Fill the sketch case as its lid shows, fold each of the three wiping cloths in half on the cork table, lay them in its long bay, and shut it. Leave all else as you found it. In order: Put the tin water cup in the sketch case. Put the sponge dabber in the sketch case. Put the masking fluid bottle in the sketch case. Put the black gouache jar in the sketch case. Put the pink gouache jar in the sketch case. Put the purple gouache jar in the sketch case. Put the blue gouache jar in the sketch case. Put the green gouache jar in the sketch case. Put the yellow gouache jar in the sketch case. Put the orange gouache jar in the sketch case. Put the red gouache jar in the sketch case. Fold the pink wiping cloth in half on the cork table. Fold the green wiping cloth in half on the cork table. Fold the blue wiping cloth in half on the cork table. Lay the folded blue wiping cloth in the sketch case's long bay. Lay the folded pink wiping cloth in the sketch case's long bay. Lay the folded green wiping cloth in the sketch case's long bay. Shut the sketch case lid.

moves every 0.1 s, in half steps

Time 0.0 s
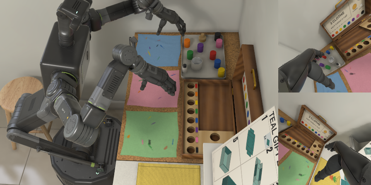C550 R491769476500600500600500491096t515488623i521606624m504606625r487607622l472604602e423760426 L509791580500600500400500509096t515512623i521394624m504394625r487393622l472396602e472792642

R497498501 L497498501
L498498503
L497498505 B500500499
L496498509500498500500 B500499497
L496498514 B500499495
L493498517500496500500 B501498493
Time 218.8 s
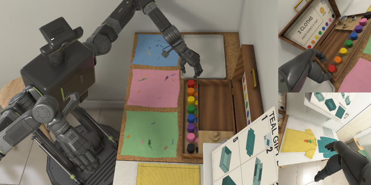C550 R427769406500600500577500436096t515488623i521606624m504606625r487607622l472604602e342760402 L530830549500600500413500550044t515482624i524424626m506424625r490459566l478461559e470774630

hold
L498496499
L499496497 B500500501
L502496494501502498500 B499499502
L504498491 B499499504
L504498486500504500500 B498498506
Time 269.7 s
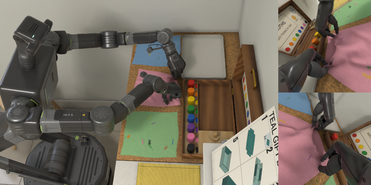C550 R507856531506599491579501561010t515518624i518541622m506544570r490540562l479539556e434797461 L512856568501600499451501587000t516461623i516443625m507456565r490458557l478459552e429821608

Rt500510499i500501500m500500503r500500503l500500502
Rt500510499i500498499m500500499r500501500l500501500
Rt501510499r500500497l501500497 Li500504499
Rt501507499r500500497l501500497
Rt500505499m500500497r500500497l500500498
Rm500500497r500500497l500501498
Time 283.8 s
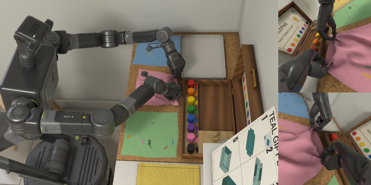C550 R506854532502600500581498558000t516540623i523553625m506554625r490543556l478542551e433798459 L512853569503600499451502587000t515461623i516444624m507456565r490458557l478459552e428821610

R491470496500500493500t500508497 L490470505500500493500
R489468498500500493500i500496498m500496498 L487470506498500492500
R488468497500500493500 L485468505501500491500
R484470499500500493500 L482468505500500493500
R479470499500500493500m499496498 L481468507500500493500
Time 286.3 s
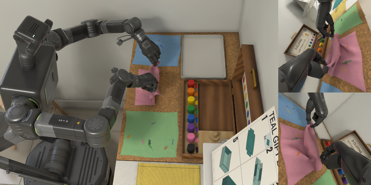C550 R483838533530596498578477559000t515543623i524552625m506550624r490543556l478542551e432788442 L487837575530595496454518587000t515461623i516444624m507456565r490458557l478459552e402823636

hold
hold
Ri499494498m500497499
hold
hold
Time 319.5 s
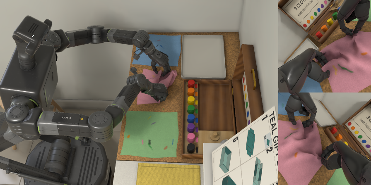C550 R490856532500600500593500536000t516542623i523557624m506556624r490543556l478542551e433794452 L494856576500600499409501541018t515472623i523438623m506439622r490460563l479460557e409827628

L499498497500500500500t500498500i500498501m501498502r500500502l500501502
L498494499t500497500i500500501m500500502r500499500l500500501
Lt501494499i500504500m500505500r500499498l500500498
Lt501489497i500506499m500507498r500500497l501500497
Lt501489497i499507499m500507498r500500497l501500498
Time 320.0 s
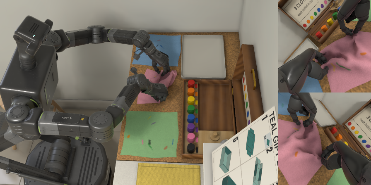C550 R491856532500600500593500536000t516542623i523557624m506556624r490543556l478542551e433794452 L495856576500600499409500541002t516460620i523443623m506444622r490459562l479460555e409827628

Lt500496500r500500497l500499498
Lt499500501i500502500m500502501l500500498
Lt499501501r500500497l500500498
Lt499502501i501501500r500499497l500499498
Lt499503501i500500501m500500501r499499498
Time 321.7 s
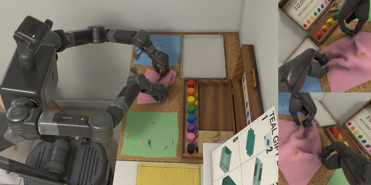C550 R491856532500600500593500536000t516542623i523557624m506556624r490543556l478542551e433794452 L495855576500600499409501541000t516462623i523446625m506448625r490457556l478458551e409827628

hold
R498494499 L498496499
R498490499 L498492499t500492498i500504499
R498484499 L498484499
R498480499 L497478498
R497474498 L497472498t500491497i499505498m499505498
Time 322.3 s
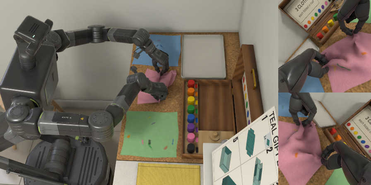C550 R491853532500600500593500536000t516542623i523557624m506556624r490543556l478542551e433793452 L495853576500600499409501541000t516462624i524447625m507448625r490457556l478458551e410826628

R497470498m500497499 L497470498m499506498
R498464499 L498464499
R498460499 L498460499
R498458499 L498456499
R499454497 L498454499
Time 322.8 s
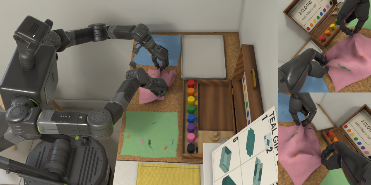C550 R491845532500600500593500536000t516542623i523557624m507556624r490543556l478542551e433789451 L494845576500600499409501541000t516462624i523447625m506448625r490457556l478458551e412824628

R499452497 L499452497
R498452496 L499452497
R497452498 L498452499
R498452499 L498452499
R498452499 L497452498
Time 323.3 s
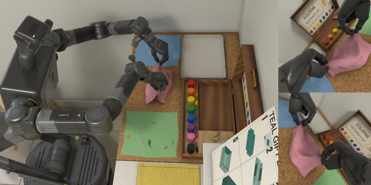C550 R491834532500600500593500536000t516542623i523557624m507556624r490543556l478542551e433783450 L495834576500600499409501541000t516462624i523447625m506448625r490457556l478458551e415820628

R498452499 L498452496
R497452498 L497452498
R497452498 L498452499
R497456498 L498454499
R498456499 L498456499
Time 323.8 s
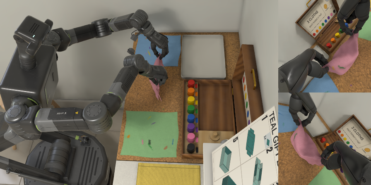C550 R491823532500600500593500536000t516542623i523557624m507556624r490543556l478542551e433778451 L495824576500600499409501541000t516462624i523447625m506448625r490457556l478458551e418816626

R498460499 L498460499
R498464499 L498464499
R498470499 L498470499
R498476496 L497474498
R497484498
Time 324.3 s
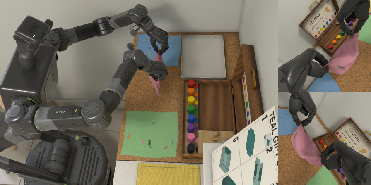C550 R491817531500600500593500536000t516542623i523557624m507556624r490543556l478542551e432774451 L495817576500600499409501541000t516462624i523447625m506448625r490457556l478458551e421812625

hold
R498496499
hold
L498496499
hold
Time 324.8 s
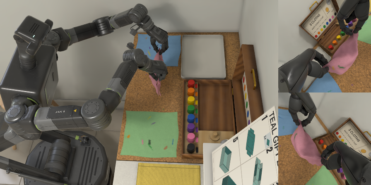C550 R491816532500600500593500536000t516542623i523557624m507556624r490543556l478542551e432774451 L495816576500600499409501541000t516462624i523447625m506448625r490457556l478458551e421812625

hold
hold
hold
hold
hold
hold
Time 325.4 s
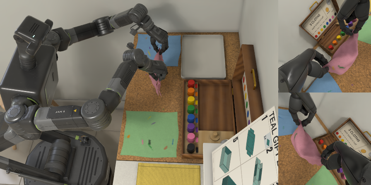C550 R491816532500600500593500536000t516542623i523557624m507556624r490543556l478542551e432774451 L495816576500600499409501541000t516462624i523447625m506448625r490457556l478458551e421812625

hold
R502500497 L502500497
R507502497 L508500498
R512504496 L513502499
R518504495 L517504499
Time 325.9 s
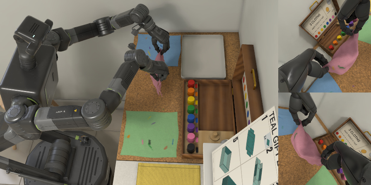C550 R493817531500600500593500536000t516542623i523557624m507556624r490543556l478542551e432774452 L497817576500600499409500541000t516462624i523447625m506448625r490457556l478458551e422812624

R522506493 L523506498
R526508493 L529508500
R529514493 L532512499501500498500
R529518493501500496500 L529518500
R517526492500500493500 L519524500502500494500
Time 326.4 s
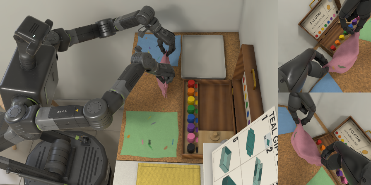C550 R499821530501600500593499536000t516542623i523557624m507556624r490543556l478542551e433777454 L504820576501600500409501541000t516462624i523447625m506448625r490457556l478458551e424812621

R506532494499500490500 L506532502501500491500
R496538495499500490500 L496536502499500490500
R492538497499500490500 L492536502499500490500
R488536497500502488500 L489536502499500487500
R482536498500502488500 L483536501499500487500
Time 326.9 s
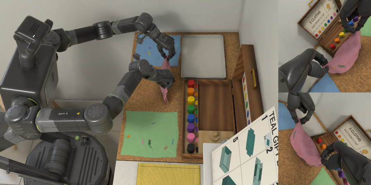C550 R499830529509600499593491535000t516542623i523557624m507556624r490543556l478542551e433781451 L503830577509600499409509541000t516462624i523447625m506448625r490457556l478458551e419818624

R474534500499500487500 L476534501499500487500
R471532500499500487500 L471530500499500487500
R471530500500500486500 L470530502500500486500
R471532500500500486500 L470532502498500484500
R470530502499500487500 L471532500497500486500
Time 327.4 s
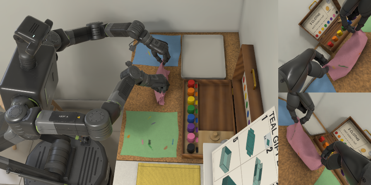C550 R493838530520598499592481536000t516542623i523557624m507556624r490543556l478542551e433784447 L498838578521598498411520541000t516462624i523447625m506448625r490457556l478458551e409823631

R468530501497500486500 L471530500499500487500e454510527
R468528501498500484500 L470528502500500486500
R468526501498500484500 L468526501500500486500
R468524501500500486500 L468524501498500484500
R470522502500500486500i500497499 L468520501498500484500
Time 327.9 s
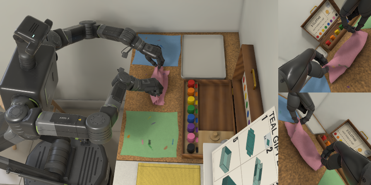C550 R487844530532595497589471536000t516542623i523557624m507556624r490543556l478542551e433789446 L491844578532595497414530540000t516462624i523447625m506448625r490457556l478458551e397826637

R468524501498500484500 L467522502498500484500
R468520501498500484500 L468522501500500486500
R468520501498500484500 L468522501500500486500
R468520501499500487500 L467520500500500486500
R467520502499500487500 L467518500499500487500
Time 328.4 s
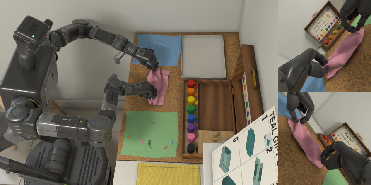C550 R480850531543590496585461536000t516542623i523556624m507556624r490543556l478542551e432794447 L484850579543590496418541540000t516462624i523447625m506448625r490457556l478458551e386827641

R467516502498500489500e503496517 L468514501498500489500
R470514502499500490500e506470528 L471512500498500492500
R476508501498500492500e506450530 L476510501500500493500
R478508500499500494500e505456529 L480508501502500494500
R484504499e502468525 L484504499501500496500
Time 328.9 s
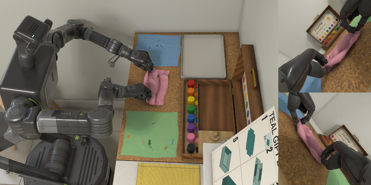C550 R474853532549587496582456537000t516542623i523556624m507556624r490543556l478542551e433788452 L479853579549587496421547540000t516461624i523447625m506448625r490457556l478458551e378828643

R489502498501500498500e501482513
L494498498
R498498499500500500500 L498498499
hold
hold
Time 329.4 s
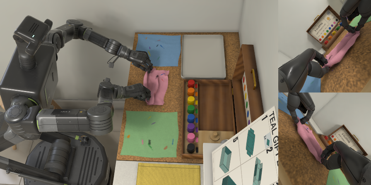C550 R474853532550587495582455537000t516542623i523556624m507556624r490543556l478542551e434786453 L478853579549587496421547540000t516461624i523447625m506448625r490457556l478458551e376828643

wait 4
Rt500503499i500499500m499498499r499500500 Lt500493498i499503499m500503498l500501501
Rt500495500i500504500m500504500r500498503l501498502 Lt499502499i500495500m500495499r500501502l501502502
Rt499486502i500511501m500511501r500499505l500499504 Lt499511501i500487501m500486500r500502507l501501505
Rt499483502i500512501m500513501r500498506l500498505 Lt499514501i500485500m500483500r500502509l501502505
Rl500499504 Li500488500
Rt500493500i500504500r500500502l500500502 Li500494500r500500504l500500502
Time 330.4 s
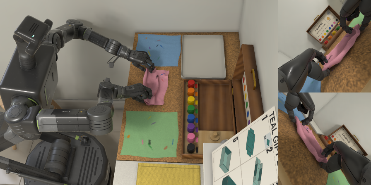C550 R474853532550587495582455537026t515527625i523568625m506568625r490541562l478539556e434786454 L478853579549587496421547540026t515473624i523433625m506432625r490460564l479461556e377828643

Rr500500502l501500502 Ll500500502
Rr500500502 Lr500500501
Rr500500502l501499502 Ll500500502
Rr500500502l500500502
L497498498l501500501
R497496498 L496498499
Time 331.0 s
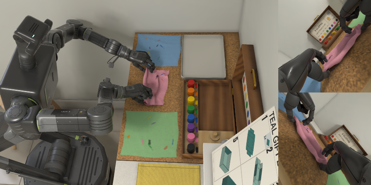C550 R474853532550587495582455537030t515525624i523569625m506569625r490541565l478539560e434786453 L478853579549587496421547540030t515475624i523430625m506430625r490460566l479460559e376828643

R494496498 L494498498
R491498499 L491496499
R490498501 L489496498
R488498500 L488498500
R488498500 L488498500
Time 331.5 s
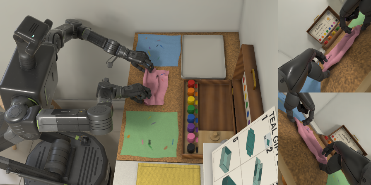C550 R472853532550587496582455537030t515525624i523569625m506569625r490541566l478539560e434786454 L476853579549587496421547540030t515475624i523430625m506430625r490460566l479461559e375828644

R489498498 L488498500
R491496499 L491494499
R491490499 L493490500
R491482499 L493482500
R491474499 L489474498
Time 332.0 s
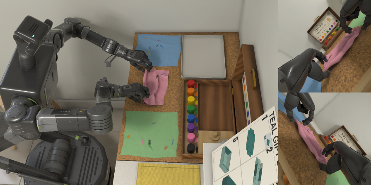C550 R470851532550587496582455537030t515525624i523569625m506569625r490541566l478539560e434785454 L475851580549587495421547540030t515475624i523430625m506430625r490460566l479461559e374826645

R489466498 L488466497
R487458498 L487458498
R492454497501500506500 L494454498499500504500
R504454493501500513500 L503454495501502513500
R518458488502502518500 L517458492502502518500
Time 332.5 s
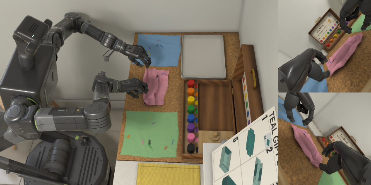C550 R469842531545589496584459536030t515525624i523569625m506569625r490541566l478539560e433779451 L474842579545589496419543540030t515475624i523430625m506430625r490460566l479461559e377820647

R524466485503502521500 L524466489503502521500
R526470486504502524500 L527470489502502523500
R526472486504500524500 L527472489504502524500
R526470486502500523500 L525470490504502524500
R526472486502502523500 L525470488504502524500
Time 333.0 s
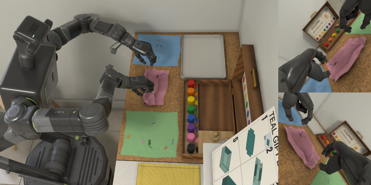C550 R475836528528596497590475535030t515525624i523569625m506569625r490541566l478539560e431773445 L480836577527596497413526542030t515475624i523430625m506430625r490460566l479461559e392819643

R526472486502502523500 L527470489502502523500
R526472486504502524500 L527472489502502523500
R525472483502502523500 L525474490503502521500
R523474486503502521500 L524474489503502521500
R520476487502500518500 L521476490502502518500
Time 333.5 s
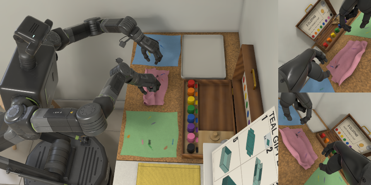C550 R481830525509600499594492533030t515525624i523569625m506569625r490541566l478539560e429769443 L485830575509600499411509544030t515475624i523430625m506430625r490460566l479461559e407819635

R518480490502500516500 L517480492502502516500
R514484490502500511500 L512484493501502513500
R509488494502500508500 L509486494501502510500
R505490496501500506500 L506488494501500506500
hold
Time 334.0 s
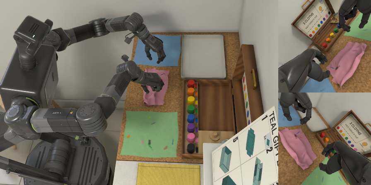C550 R484827524501600500594499533030t515525624i523569625m506569625r490541566l478539560e429769443 L488827574501600500411500545030t515475624i523430625m506430625r490460566l479461559e414817630

hold
hold
R494504498500502500500t500497500i500503500m500503500 L493504500t500504500i500497500m500497500
R491510503t500493500i500507500m500507500 L489510502500498500500t500509500i500492500m500492500
R486518507 L485518505t500509500i500492500m500492500
R483520511500502500500 L484520506500496500500
